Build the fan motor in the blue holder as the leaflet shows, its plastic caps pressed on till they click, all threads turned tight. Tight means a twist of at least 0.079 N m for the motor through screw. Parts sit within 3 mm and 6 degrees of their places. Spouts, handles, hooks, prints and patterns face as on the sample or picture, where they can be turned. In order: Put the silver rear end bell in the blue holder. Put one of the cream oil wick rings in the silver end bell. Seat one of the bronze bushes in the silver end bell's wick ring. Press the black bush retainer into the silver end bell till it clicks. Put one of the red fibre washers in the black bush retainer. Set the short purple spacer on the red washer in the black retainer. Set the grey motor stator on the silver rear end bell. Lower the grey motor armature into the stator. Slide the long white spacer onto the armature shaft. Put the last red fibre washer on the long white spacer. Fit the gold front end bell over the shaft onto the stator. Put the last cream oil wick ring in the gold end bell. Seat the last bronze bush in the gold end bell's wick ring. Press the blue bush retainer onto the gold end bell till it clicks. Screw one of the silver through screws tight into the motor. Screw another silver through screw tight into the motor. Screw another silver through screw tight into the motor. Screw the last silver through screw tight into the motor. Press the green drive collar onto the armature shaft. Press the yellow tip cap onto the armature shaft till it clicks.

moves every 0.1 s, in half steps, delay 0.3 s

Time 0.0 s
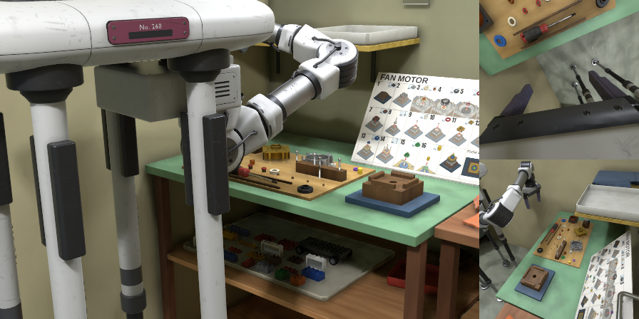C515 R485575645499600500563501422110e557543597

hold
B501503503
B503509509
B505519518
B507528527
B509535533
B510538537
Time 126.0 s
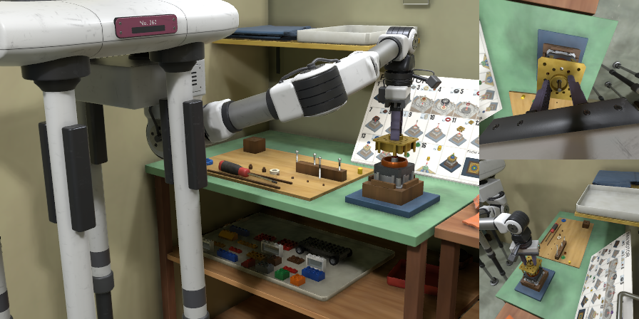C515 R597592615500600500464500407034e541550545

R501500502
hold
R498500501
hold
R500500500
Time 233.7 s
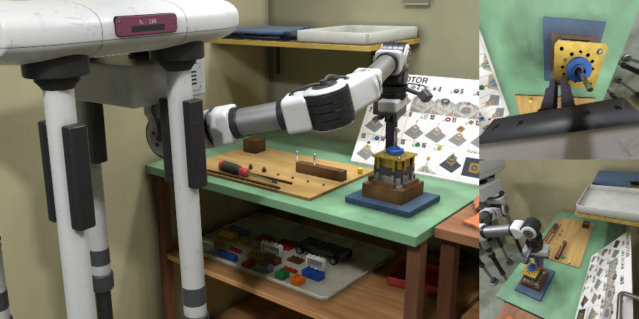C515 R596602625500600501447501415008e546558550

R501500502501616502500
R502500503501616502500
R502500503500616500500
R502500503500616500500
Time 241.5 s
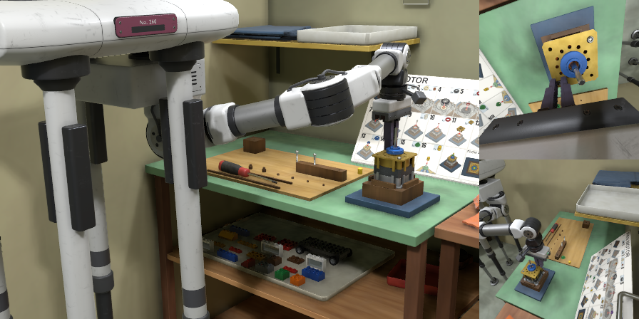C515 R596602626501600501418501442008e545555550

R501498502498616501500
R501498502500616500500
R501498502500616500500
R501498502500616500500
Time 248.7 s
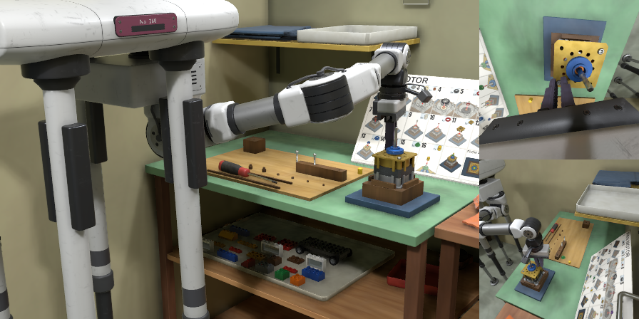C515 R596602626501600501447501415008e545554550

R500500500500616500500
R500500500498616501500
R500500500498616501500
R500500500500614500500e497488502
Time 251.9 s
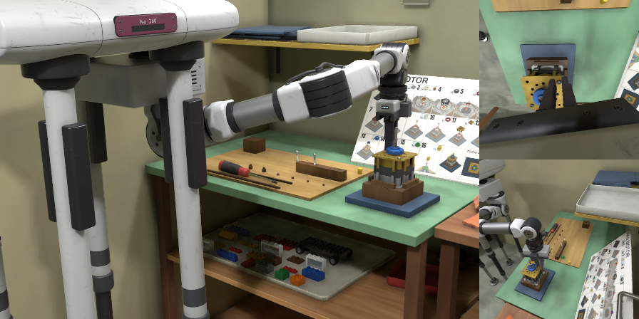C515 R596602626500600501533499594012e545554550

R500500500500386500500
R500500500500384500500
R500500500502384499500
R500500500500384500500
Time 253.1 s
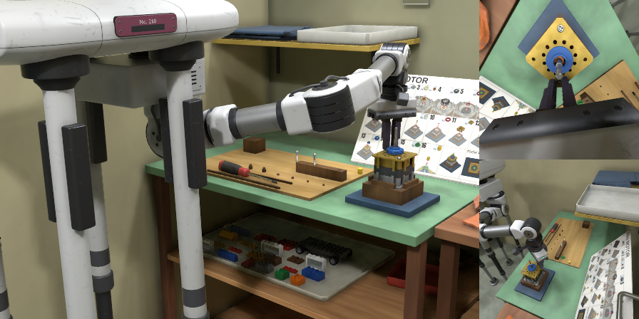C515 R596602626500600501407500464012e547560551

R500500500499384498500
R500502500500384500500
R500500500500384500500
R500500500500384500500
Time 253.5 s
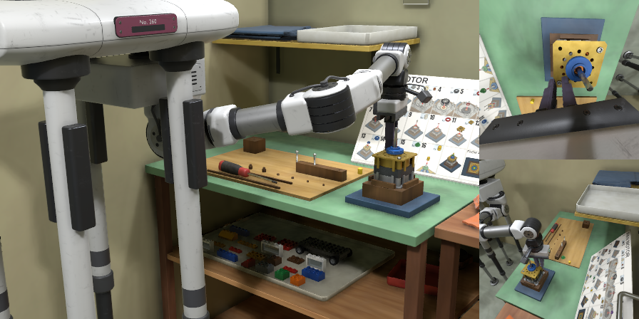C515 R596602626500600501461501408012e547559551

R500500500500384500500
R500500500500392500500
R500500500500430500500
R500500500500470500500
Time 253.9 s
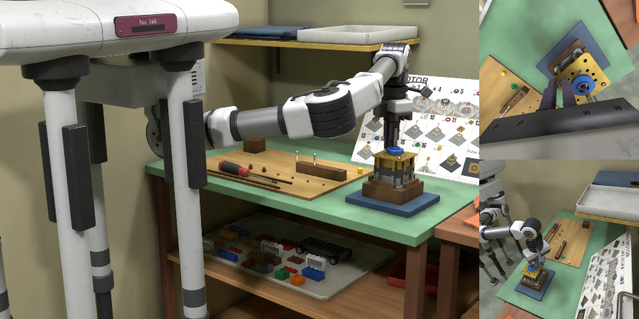C515 R596602626500600501547500412012e548563551

hold
R500500500500500500488
hold
hold
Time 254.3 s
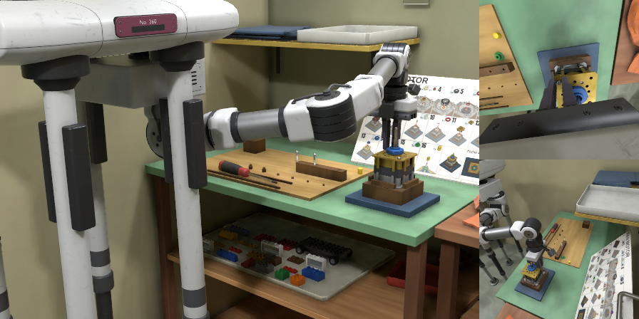C515 R596602626500600501579500438012e548564551

hold
hold
hold
hold
hold
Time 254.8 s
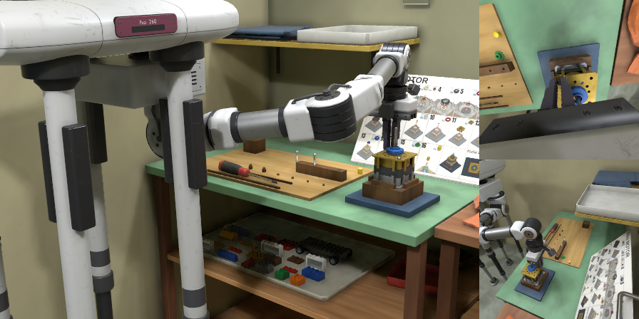C515 R596602626500600501579500439008e548564551

R500500500500544500500
R500500500500588500500
R500500500500612500500
R500500500500614500500
R500500500500616500500
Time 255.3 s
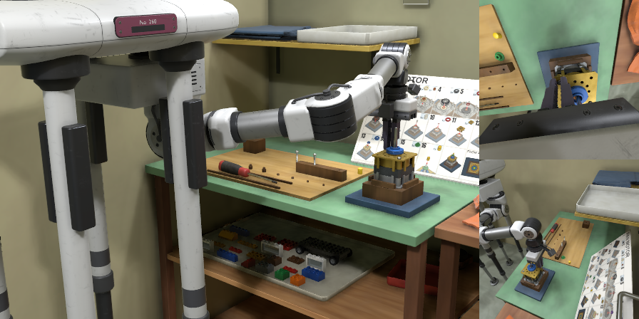C515 R596602626500600501573500432008e548564551

R500500500500616500500
R500500500500614500500
R500500500500614500500
R500500500501614502500
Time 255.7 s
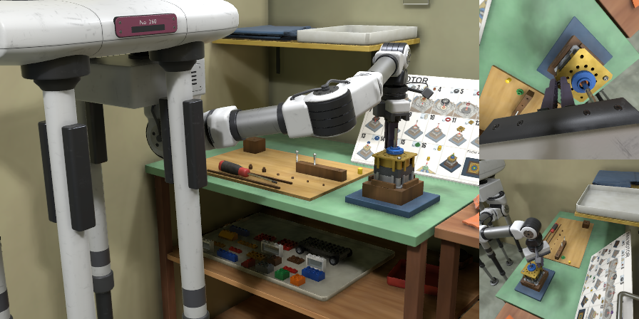C515 R596602626500600501494501400008e547560550

R500500500501616502500
R500500500500616500500
R500500500500616500500
R500500500500614500500
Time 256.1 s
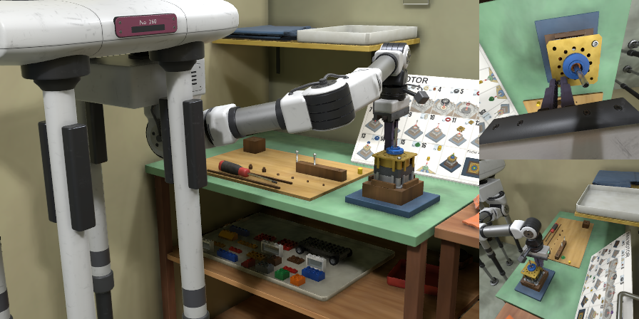C515 R596602626500600501432501427008e546558550

R501500502500616500500
R501500502500616500500
R501500502500616500500
R500500500501616502500
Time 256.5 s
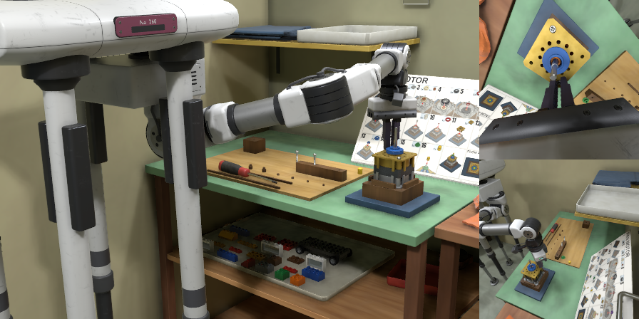C515 R596602625501600501400501496008e545554550

R500500500501616502500
R500500500500616500500
R500500500498616501500e498494501
R498500501500616500500
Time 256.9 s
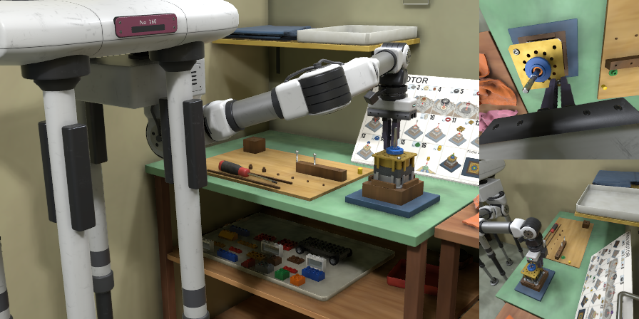C515 R596602626500600501434499575008e544549551

R498500501500616500500e498494501
R498500501500616500500e502504499
R500500500501616502500
R501500502501616502500
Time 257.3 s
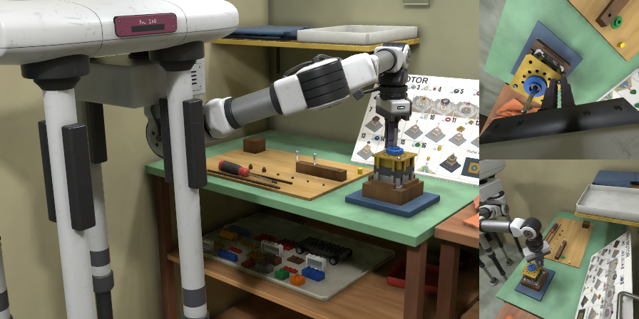C515 R596602626501600501497499600008e543547551

R500500500500616500500e500502500
R500500500500616500500
R500500500500616500500e498498501
R500500500501616502500
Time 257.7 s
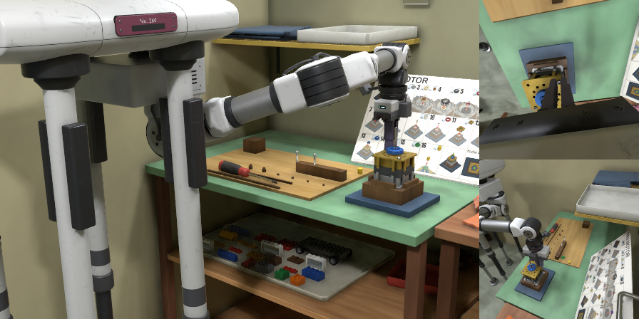C515 R596602625500600501576499565008e543546551

R500500500500608500500
R500500500500572500500
R500500500500532500500
hold
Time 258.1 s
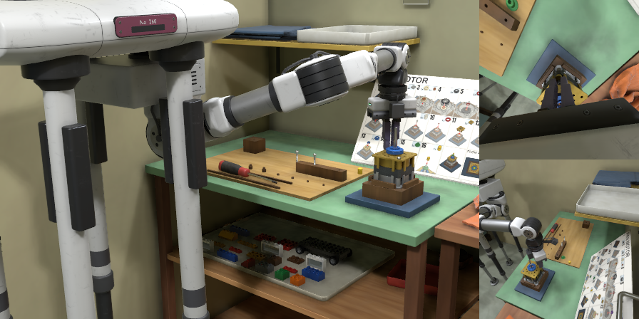C515 R596602626501600501600499502008e543546552

hold
R500500500500500500510
R500500500500500500504
hold
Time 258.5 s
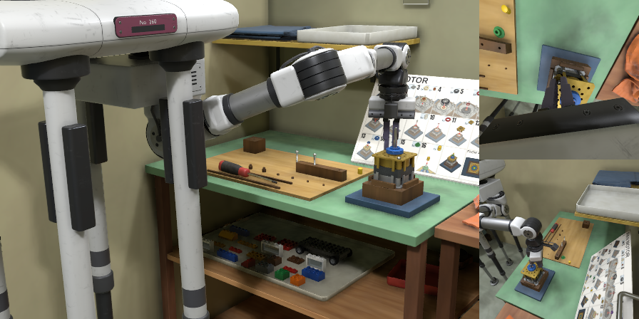C515 R596602626501600501595500470008e542543552

hold
hold
hold
hold
hold
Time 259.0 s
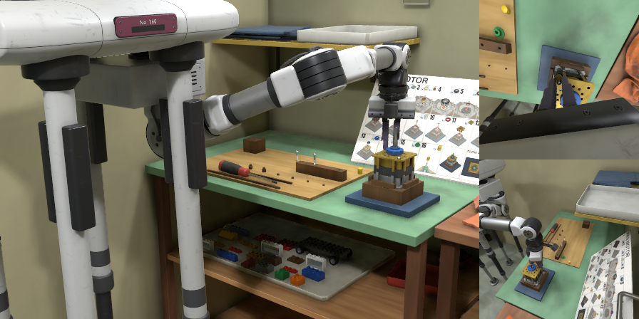C515 R596602626501600501595500470012e542543552

R500502500500492500500
R500502500500452500500
R500500500500410500500
R500500500500384500500
R500500500500380500500
R499500498500378500500
R500500500502378499500
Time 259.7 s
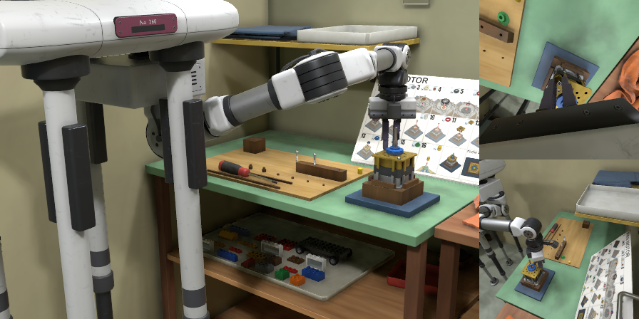C515 R596602626500600501600500499012e543545552

R502500499500378497500
R500500500499386498500
R500500500499426498500
R500500500500468500500
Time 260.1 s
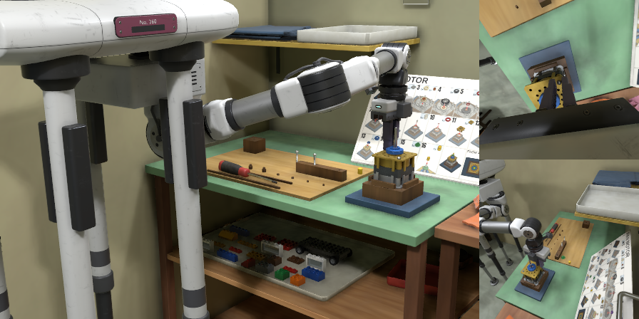C515 R596602625500600501568499574012e544550551

hold
R500500500500500500488
hold
hold
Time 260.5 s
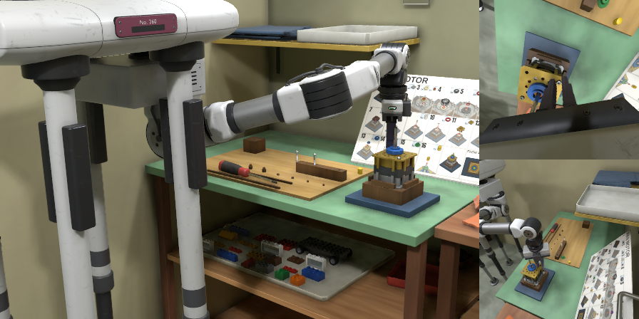C515 R596602626501600501520499598012e545553550

hold
hold
hold
R500500500500508500500
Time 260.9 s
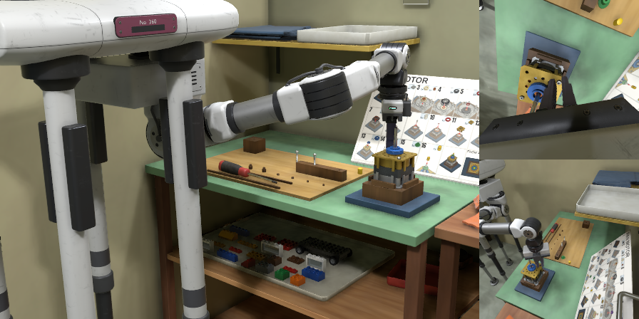C515 R596602626501600501520499598010e545553550

R500500500500546500500
R500500500501590502500
R500500500501616502500e497484502
R500502500498614501500
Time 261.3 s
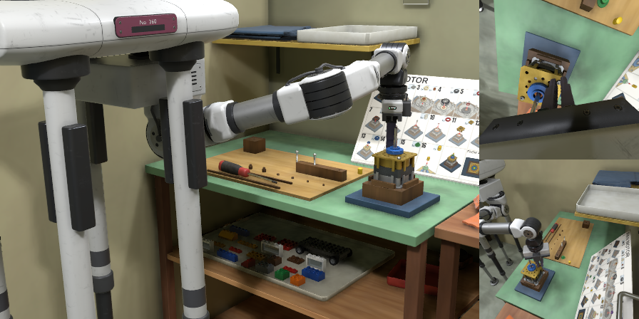C515 R596602626501600501530499595008e545552550

R500502500498576501500
R500502500500532500500
hold
hold
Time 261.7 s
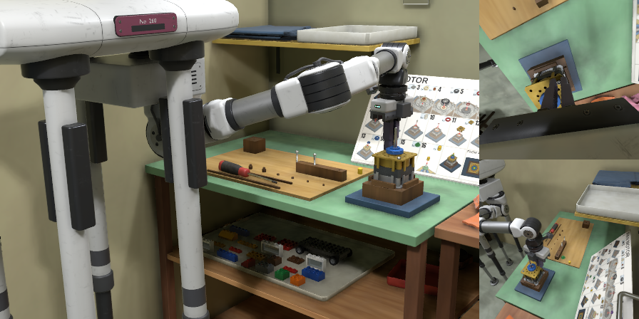C515 R596602625501600500584499554008e544549551

R500502500500500500510
R500502500500500500506
hold
hold
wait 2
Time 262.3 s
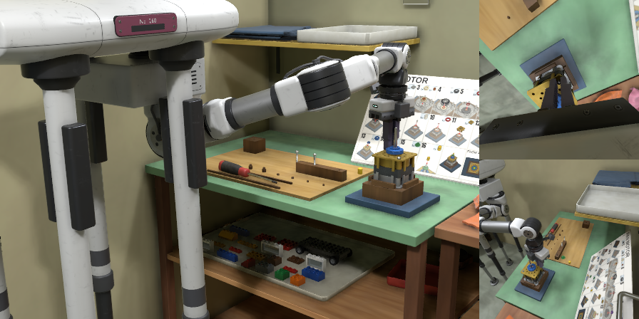C515 R596602626501600501586499551009e544549551

R500496500
R500478500
R500454500
R500426500
R497414502500496500500
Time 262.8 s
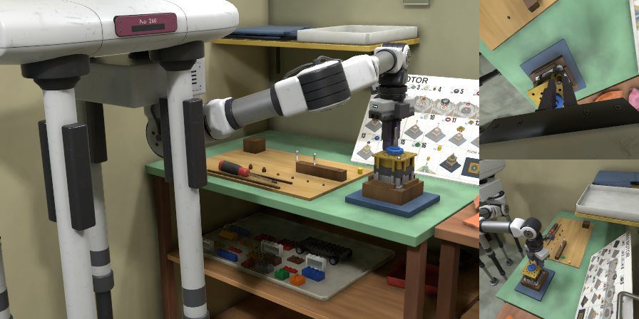C515 R596602626500600501586499551014e544549551

R485430517500482500500
R470462530500462500508
R459498542500434500500
R455520547500412500500
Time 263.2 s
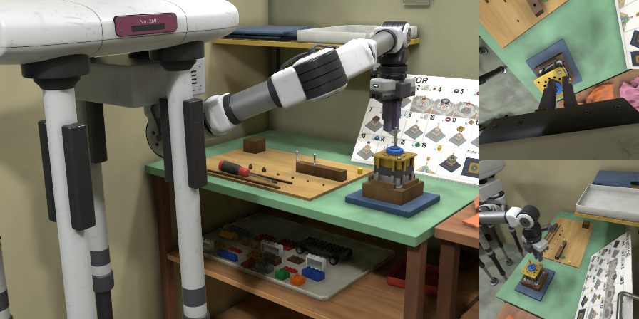C515 R595586626501600501584499555014e542542554

R455532550500400500500
R453532551500398500500
R452532549500398500500
R452532549500396500500
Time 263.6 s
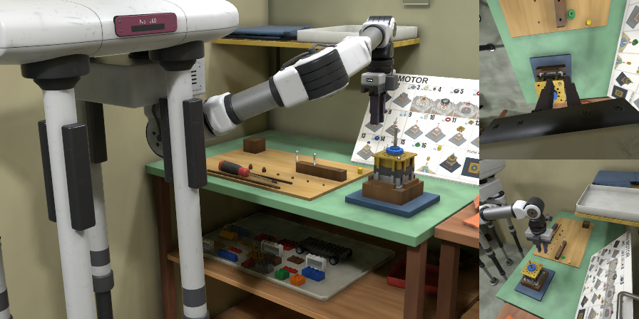C515 R587588635501600501543499590022e544545556

R454532548500396503500e521540524
R454530548500398503500e522540531
R454530548500398500500
R454530548502398499500
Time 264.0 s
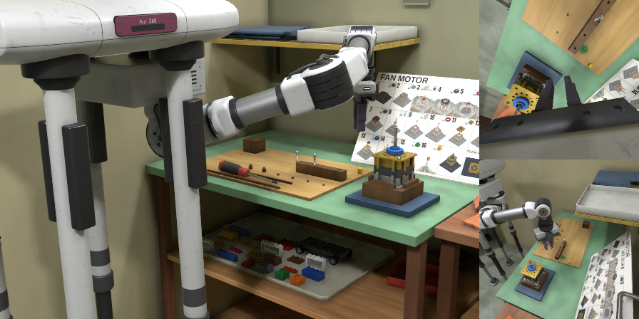C515 R578594644500600501482499598022e547549559

R452532549500398500500
R452532549500398500500
R452532549500396500500
R454530548501398502500
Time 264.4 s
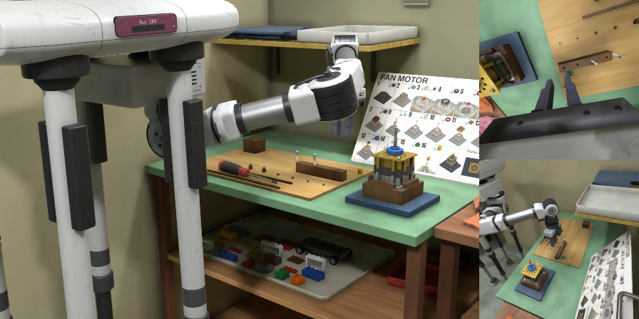C515 R568601655500600500417500556022e552558567

R455530547501400502500
R457530546500406500500
R467530536500432500500
R478528524500462500500
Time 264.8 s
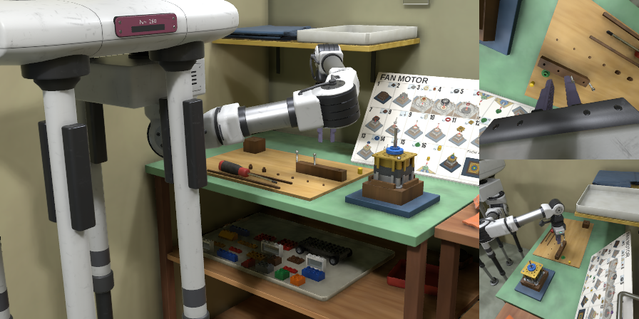C515 R559606663500600500400500498022e554562573

R490518510
hold
hold
hold
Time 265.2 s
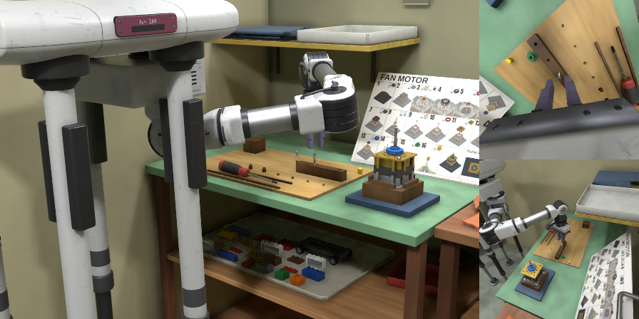C515 R553612670500600500410500457022e555566580

R504512502
R505524504
R502528503
R501520502500500500478
R500512500
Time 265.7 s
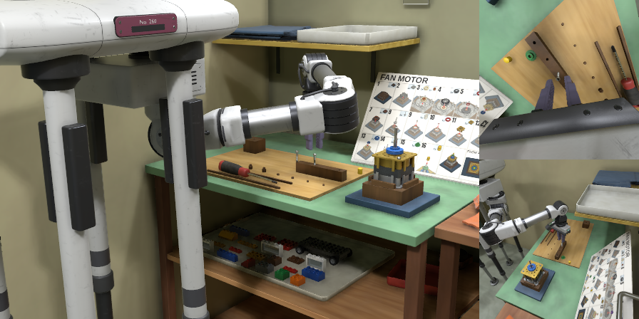C515 R553613670500600500410500457022e555567580

hold
hold
hold
hold
